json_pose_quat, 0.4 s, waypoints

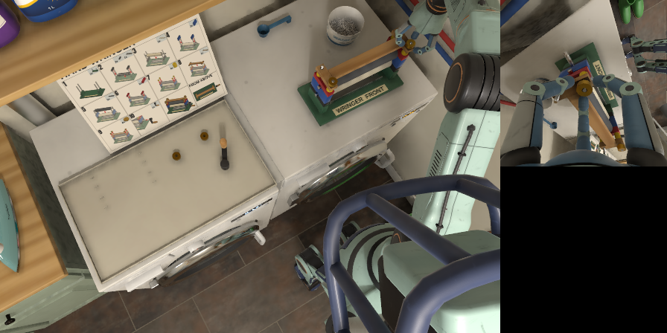R 450 -376 200, 1 1 -100, -51 86 0, 34, tips 0 -25 146, 22 12 147, -22 12 146. Base. Camera 125 349 1125, 25 -15 -96, -51 -86 0
{"arm": {"position": [0.450, -0.376, 0.200], "rotation": [0.003, -0.263, 0.965, 0.002], "gripper": 0.034, "thumb": [0.000, -0.025, 0.146], "index": [0.022, 0.012, 0.147], "middle": [-0.022, 0.012, 0.146]}, "base": [0.000, 0.000, 0.000]}

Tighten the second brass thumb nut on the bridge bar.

{"arm": {"rotation": [0.004, -0.270, 0.963, 0.002], "gripper": 0.025, "thumb": [0.000, -0.021, 0.146], "index": [0.018, 0.010, 0.146], "middle": [-0.018, 0.010, 0.146]}}
